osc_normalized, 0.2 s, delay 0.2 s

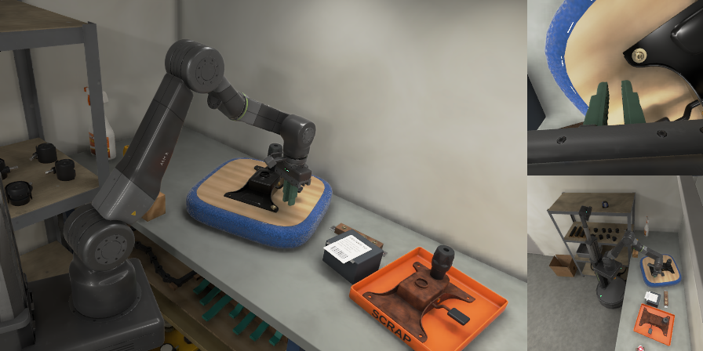R 613 82 1048, 0 0 -100, -14 99 0, 15. Base. Camera -21 -822 1711, 45 76 -47, 88 -46 9

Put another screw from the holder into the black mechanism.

[0.218, -0.186, -0.021, 0.003, -0.009, -0.058, 0.74, 0.000, 0.000, 0.000]
